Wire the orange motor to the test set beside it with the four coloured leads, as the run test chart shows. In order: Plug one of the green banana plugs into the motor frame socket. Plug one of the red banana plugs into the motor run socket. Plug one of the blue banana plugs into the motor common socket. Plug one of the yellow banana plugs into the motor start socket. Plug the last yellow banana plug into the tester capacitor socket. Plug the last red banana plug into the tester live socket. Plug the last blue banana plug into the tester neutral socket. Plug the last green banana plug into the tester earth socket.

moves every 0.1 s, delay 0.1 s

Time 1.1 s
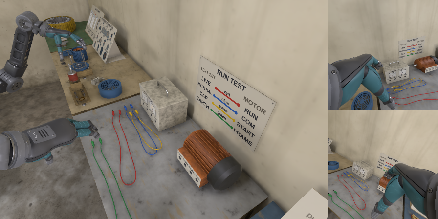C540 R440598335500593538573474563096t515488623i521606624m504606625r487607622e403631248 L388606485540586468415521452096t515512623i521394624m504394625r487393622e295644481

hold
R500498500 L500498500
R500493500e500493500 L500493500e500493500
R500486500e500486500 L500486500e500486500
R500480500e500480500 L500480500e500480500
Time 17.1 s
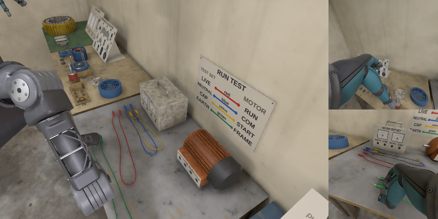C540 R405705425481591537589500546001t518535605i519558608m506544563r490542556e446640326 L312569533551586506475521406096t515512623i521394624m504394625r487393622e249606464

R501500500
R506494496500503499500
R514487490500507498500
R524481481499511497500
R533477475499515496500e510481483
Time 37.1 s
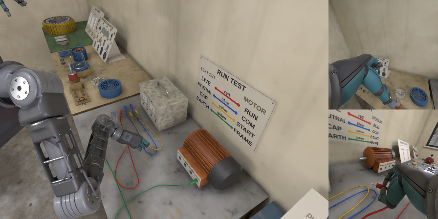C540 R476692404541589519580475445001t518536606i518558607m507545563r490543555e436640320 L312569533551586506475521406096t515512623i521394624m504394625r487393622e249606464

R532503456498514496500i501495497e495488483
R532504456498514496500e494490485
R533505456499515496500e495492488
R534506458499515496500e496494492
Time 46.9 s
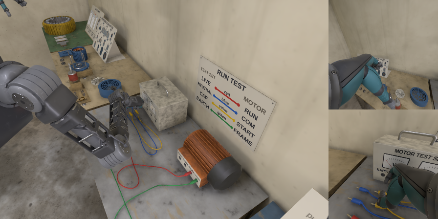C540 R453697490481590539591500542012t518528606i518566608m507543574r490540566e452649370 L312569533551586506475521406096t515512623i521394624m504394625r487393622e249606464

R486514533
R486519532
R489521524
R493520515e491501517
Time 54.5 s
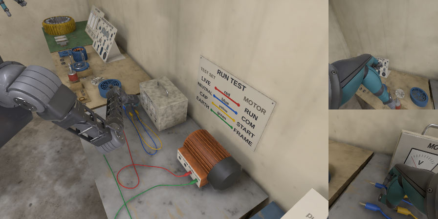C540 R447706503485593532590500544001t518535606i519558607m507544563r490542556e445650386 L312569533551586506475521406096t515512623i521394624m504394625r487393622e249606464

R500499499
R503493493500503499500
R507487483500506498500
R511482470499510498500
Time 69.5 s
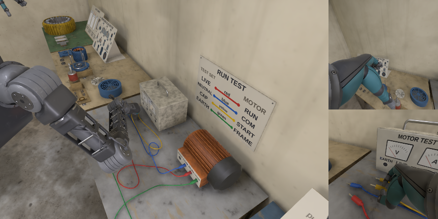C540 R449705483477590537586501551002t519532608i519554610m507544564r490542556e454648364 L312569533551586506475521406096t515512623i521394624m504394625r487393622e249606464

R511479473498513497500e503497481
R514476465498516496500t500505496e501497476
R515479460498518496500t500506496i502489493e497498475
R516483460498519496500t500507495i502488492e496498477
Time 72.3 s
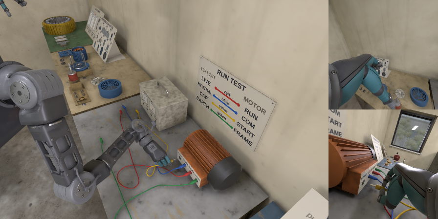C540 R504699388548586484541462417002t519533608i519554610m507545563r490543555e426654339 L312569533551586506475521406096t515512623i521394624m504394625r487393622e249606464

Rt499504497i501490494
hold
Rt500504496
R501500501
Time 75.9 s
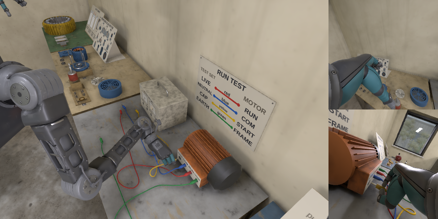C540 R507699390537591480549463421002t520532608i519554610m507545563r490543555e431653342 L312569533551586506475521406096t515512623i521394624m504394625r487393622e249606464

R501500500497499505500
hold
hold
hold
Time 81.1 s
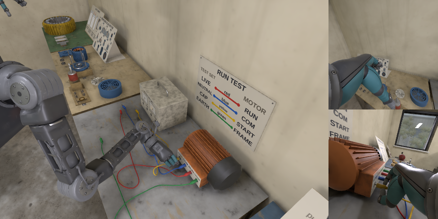C540 R511701392554584492544463418003t517533607i518559609m506543574r490540566e427654341 L312569533551586506475521406096t515512623i521394624m504394625r487393622e249606464

Rt500498499i500499499
Rt501507496i501493495m500500498r500500498
Rt502516491i503486490m500500497r500500497
Rt502521488i504482487m500500497
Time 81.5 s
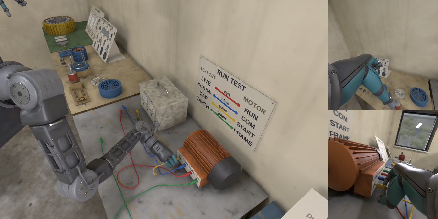C540 R511701392554584492544463418001t518534606i519557607m506544572r490540564e427654341 L312569533551586506475521406096t515512623i521394624m504394625r487393622e249606464

Rt502519489i504483488m500500497r500500497
Rt502520488i504481488m500500497r500500497
Rm500500497
Rm500500497r500501497
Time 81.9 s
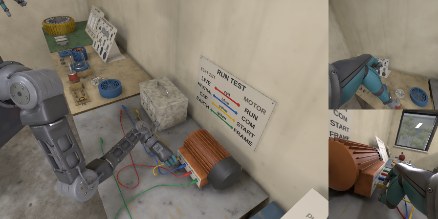C540 R511701392554584492544463418000t518536605i519557607m506544569r490540561e427654341 L312569533551586506475521406096t515512623i521394624m504394625r487393622e249606464

Ri504480487m500500497
hold
R501500501m500500497r500501497
R503500503500500499500
R505499506500501499500
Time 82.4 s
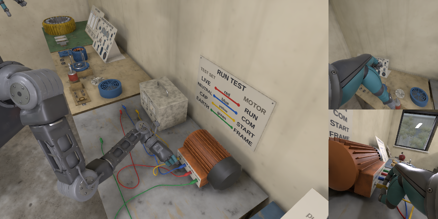C540 R511701392554584492544463418000t518536606i519557608m506544565r490542558e427654341 L312569533551586506475521406096t515512623i521394624m504394625r487393622e249606464

R508498508500502500500i504480486m500501499r500501499
R509497509
R509498508501497499500
R509498507501496498500
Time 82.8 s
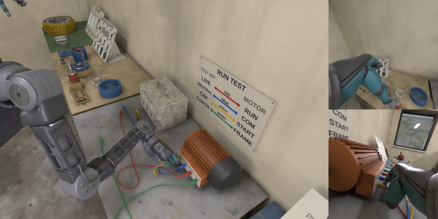C540 R512701393554584490542463417000t516536605i519557608m506544563r490543556e428655344 L312569533551586506475521406096t515512623i521394624m504394625r487393622e249606464

R508498507500499499500
R506498506
hold
hold
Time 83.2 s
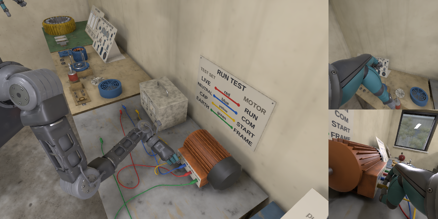C540 R513701393555583491543462418000t516536605i519557608m506545563r490543556e429654344 L312569533551586506475521406096t515512623i521394624m504394625r487393622e249606464

R502499503
R499500500500500500500
R498500500e501499496
R498500500
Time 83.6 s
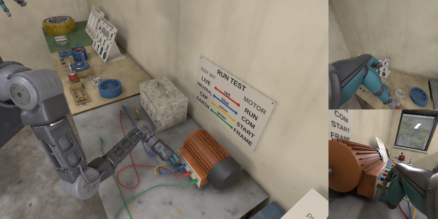C540 R513701393555583491543463418000t517536606i519557608m506545563r490543556e429654343 L312569533551586506475521406096t515512623i521394624m504394625r487393622e249606464

R498501500
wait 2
R500500501t502510495i502489494
R501500501t499500500i500499500
R501500501501500500500t500498500i500502500
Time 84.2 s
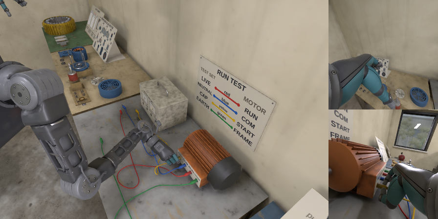C540 R513701393555583491543463418000t517536606i519557608m506545563r490543556e429654342 L312569533551586506475521406096t515512623i521394624m504394625r487393622e249606464

R501499501t500496501i499504500
R500498501t500492500i499508499m500499503r500499502
R498496501t500492500i498508499m500500506r500498506
R494492501t500497500i499505499m500499507r501497507
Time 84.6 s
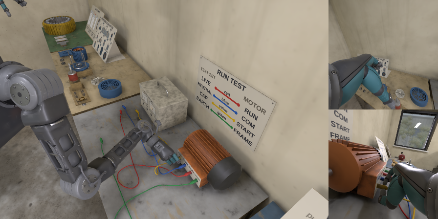C540 R513700393555583492543463418010t517529606i518564608m506544565r490542557e429654342 L312569533551586506475521406096t515512623i521394624m504394625r487393622e249606464

R490487503500499500500i499501500m500500506r500498506
R483479508500496501500i500499500m500500505r500500504
R477473515500492502500r500500503
R474473522501488503500m500500502
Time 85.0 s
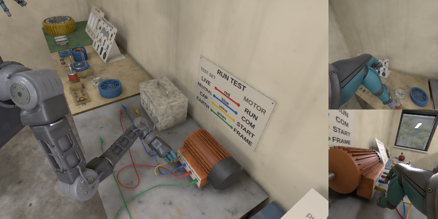C540 R509695395554584493545464419013t517528606i517567608m506544572r490540564e427654341 L312569533551586506475521406096t515512623i521394624m504394625r487393622e249606464

R475477527501485504500e501496490
R478482530501483504500e505496492
R481487531501482505500e506496494
R482491531502482505500e505497496
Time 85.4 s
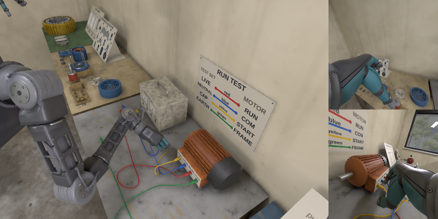C540 R498685408550587506565468431012t517528606i517566608m506544574r490540566e427652337 L312569533551586506475521406096t515512623i521394624m504394625r487393622e249606464

R482493531502482505500e506497497
R482494530501482505500
R482495530501482505500
R483496531502482505500
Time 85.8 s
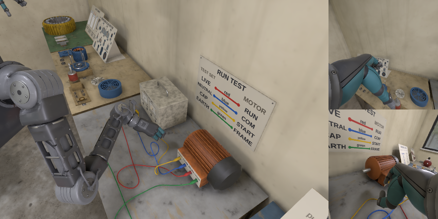C540 R491683419541589518580474446012t517528606i517566608m506544574r490540566e429652336 L312569533551586506475521406096t515512623i521394624m504394625r487393622e249606464

R483498531502482505500
R483498531502482505500e512498501
R483499531502482505500
R483500531502482505500
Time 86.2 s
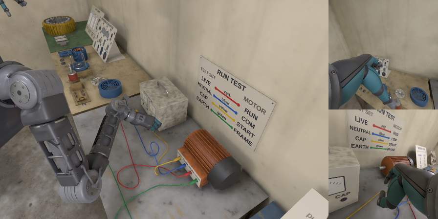C540 R482682434527592530594482471012t517528606i517566608m506544574r490540566e434651337 L312569533551586506475521406096t515512623i521394624m504394625r487393622e249606464

R483502530502482505500
R482505530502481505500
R483507531502482505500
R483509531501482505500e515498509
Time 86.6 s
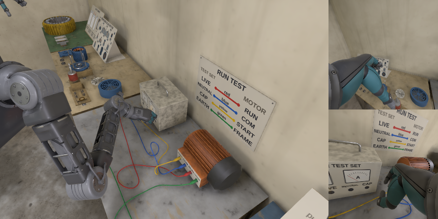C540 R476683445514592537599488492012t517528606i517566608m506544574r490540566e437651339 L312569533551586506475521406096t515512623i521394624m504394625r487393622e249606464

R483511532501482505500e516497511
R484515531502482504500e515498512
R484518531502482505500
R485519529502484505500
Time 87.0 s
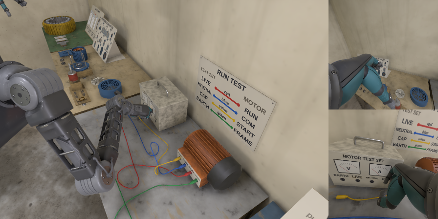C540 R468688460496592540598495521012t517528606i517566608m506544574r490540566e444650345 L312569533551586506475521406096t515512623i521394624m504394625r487393622e249606464

R487518526502486504500
R489516520501489503500
R492513514501491502500
R496507507
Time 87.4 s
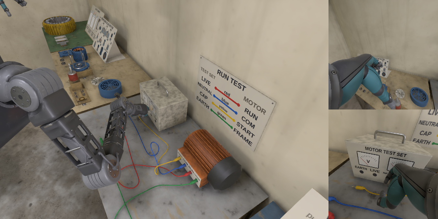C540 R462695469485590540593500537012t517528606i517566608m506544574r490540566e446650349 L312569533551586506475521406096t515512623i521394624m504394625r487393622e249606464

R499503502
hold
hold
R497502508
R494504517500499500500
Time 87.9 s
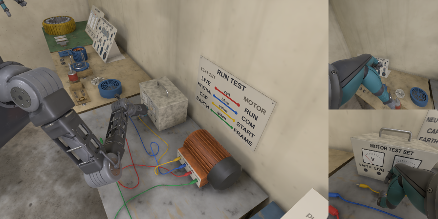C540 R461697471482590540591500541012t517528606i517566608m506544574r490540566e447650350 L312569533551586506475521406096t515512623i521394624m504394625r487393622e249606464

R490508526
R489511530500498500500
R488514528
R490515524500499500500e493503524
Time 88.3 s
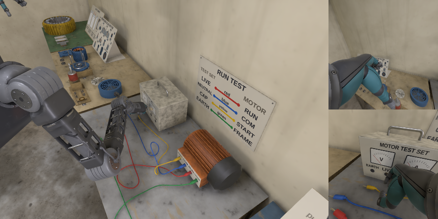C540 R458700480481590539591500542012t517528606i517566608m506544574r490540566e444653359 L312569533551586506475521406096t515512623i521394624m504394625r487393622e249606464

R493516516
R496515510
R500513504
R501511502
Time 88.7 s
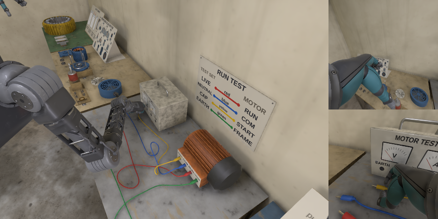C540 R455706488481590539590500543012t517528606i517566608m506544574r490540566e441654367 L312569533551586506475521406096t515512623i521394624m504394625r487393622e249606464

R503508501
R503507502
R504506502
R504506502
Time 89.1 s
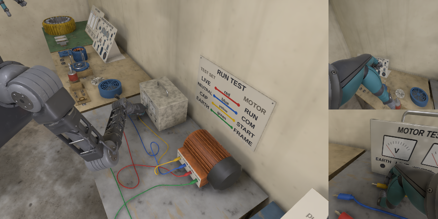C540 R455710488481590539590500543012t517528606i517566607m506544574r490540566e441654368 L312569533551586506475521406096t515512623i521394624m504394625r487393622e249606464

R504504501
hold
hold
R504502501t500501500i500499500
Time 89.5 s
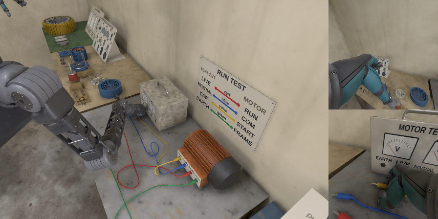C540 R456711489482590540590499543012t517528606i518564607m506544574r490540566e440655369 L312569533551586506475521406096t515512623i521394624m504394625r487393622e249606464

R504502501499499501500t501504499i501496499m500500498r500500498
Rt501508497i501493497m500500497r500500497
Rt501511496i502491496m500500497r500500497
Rt500510497i501493497m500500497r500500497
R501500500500499501500i501494498m500500497r500500497
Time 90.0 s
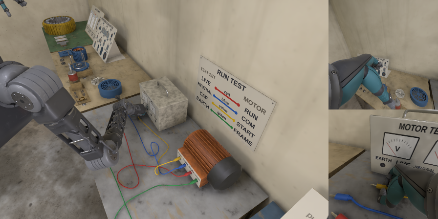C540 R456711489481590539590500544002t518534604i519558605m506544571r490540563e441654369 L312569533551586506475521406096t515512623i521394624m504394625r487393622e249606464

Rt500508497i501493497m500500497r500500497
Rt501508496i502492497m500500497r500501497
Rt501509496i502491496m500500497r500501497
Rm500500497
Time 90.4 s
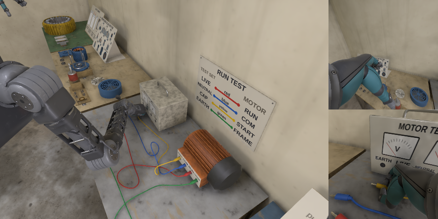C540 R457711489480590539590500544001t518535605i519558606m506544567r490540559e441654369 L312569533551586506475521406096t515512623i521394624m504394625r487393622e249606464

R499497500
R498493500m500501498r500501499
R498486500
R498483499
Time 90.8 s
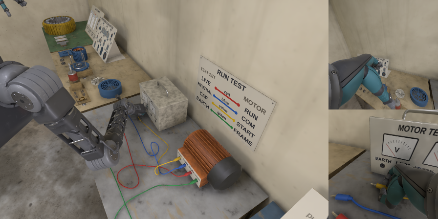C540 R456710489480590539590500544001t519535606i520558607m506544564r490541557e441654368 L312569533551586506475521406096t515512623i521394624m504394625r487393622e249606464

R499488499m500501499r500501499
hold
hold
hold
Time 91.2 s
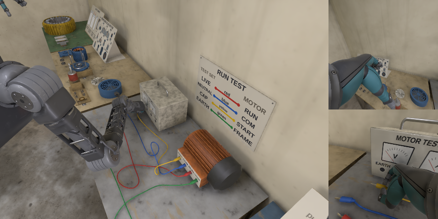C540 R456705489480590539590500544002t519535606i520558607m506545563r490543556e442654368 L312569533551586506475521406096t515512623i521394624m504394625r487393622e249606464

R501492496500504500500
R501483492500508500500e496502495
R500477487500514500500e491504493
R500477483500517500500
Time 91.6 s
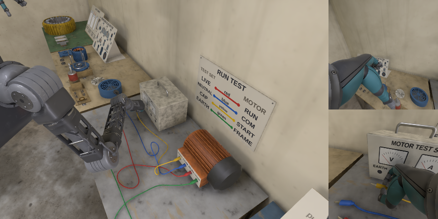C540 R456701487483590541593500538002t519535606i520558607m506545563r490543556e441654367 L312569533551586506475521406096t515512623i521394624m504394625r487393622e249606464

R500480482500519500500
R502484482500520500500
R502489482500520500500
R502493482500520500500
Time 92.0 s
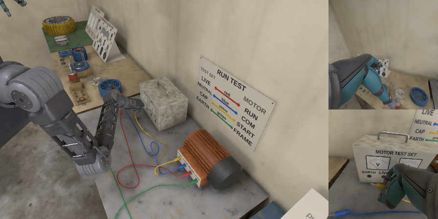C540 R457693479495590544599500511002t519535606i520558607m506545563r490543556e434657364 L312569533551586506475521406096t515512623i521394624m504394625r487393622e249606464

R501497482499520500500e483504502
R501498483499520500500e491502503
R501499483500520500500e499500503
R501500483500520500500e503499503
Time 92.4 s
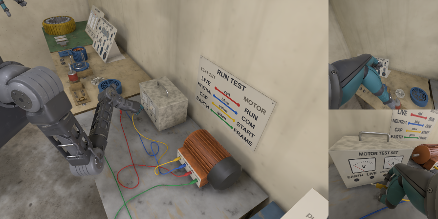C540 R458691472507590543599500483002t519535606i520558607m506545563r490543556e427658365 L312569533551586506475521406096t515512623i521394624m504394625r487393622e249606464

R502501482500519500500e503500504
R502502482500519500500e498501504
R502503481499519500500e497501505
R501503482499520500500e499500506
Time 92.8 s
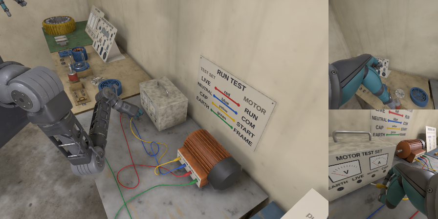C540 R459692464519590540590500457002t519535606i520558607m506545563r490543556e428658366 L312569533551586506475521406096t515512623i521394624m504394625r487393622e249606464

R502504482500520500500e496500506
R503504482500520500500e490501505
R503506481500520500500e487502505
R504506483499519500500
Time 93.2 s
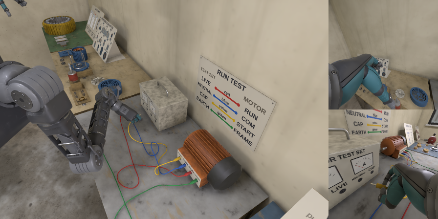C540 R461694455531590532572500431002t519535606i520558607m506545563r490543556e424659368 L312569533551586506475521406096t515512623i521394624m504394625r487393622e249606464

R508508486500519500500
R512509489500519500500
R517512494500518500500
R521512499500516500500
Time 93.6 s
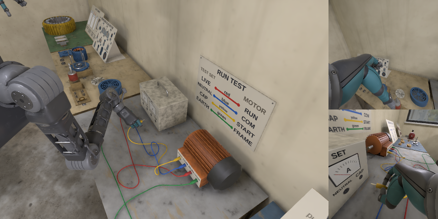C540 R465698450538590523552500414002t519535606i520558607m506545563r490543556e420659373 L312569533551586506475521406096t515512623i521394624m504394625r487393622e249606464

R522511504500511500500
R519509506500507500500
R512506505
hold
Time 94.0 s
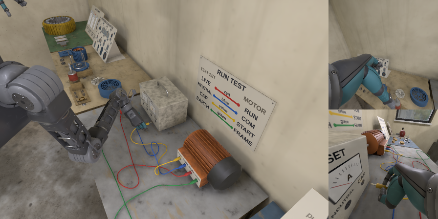C540 R473701452540590518541500409002t519535606i520558607m506545563r490543556e421658379 L312569533551586506475521406096t515512623i521394624m504394625r487393622e249606464

R500500500500500500500
hold
R500500501
R504499504500500501500
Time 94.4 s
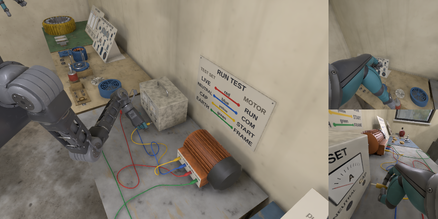C540 R473701452540590518541500409002t519535606i520558607m506545563r490543556e422658380 L312569533551586506475521406096t515512623i521394624m504394625r487393622e249606464

R508498507
R510498507499500501500
R509499505
R507500504
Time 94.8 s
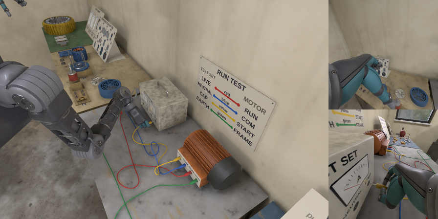C540 R476701454539590517541500409002t519535606i520558607m506545563r490543556e423657382 L312569533551586506475521406096t515512623i521394624m504394625r487393622e249606464

R506500503
hold
hold
hold
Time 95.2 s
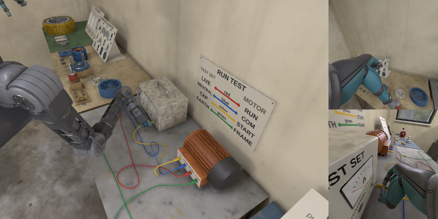C540 R478701455539590517541499409002t519535606i520558607m506545563r490543556e424657384 L312569533551586506475521406096t515512623i521394624m504394625r487393622e249606464

R502500502501501500500t501511494i501489493
R504500503501502500500t502518490i503483489m500499501
R506499504t503519489i504482488
R508499504t503521488i504481487
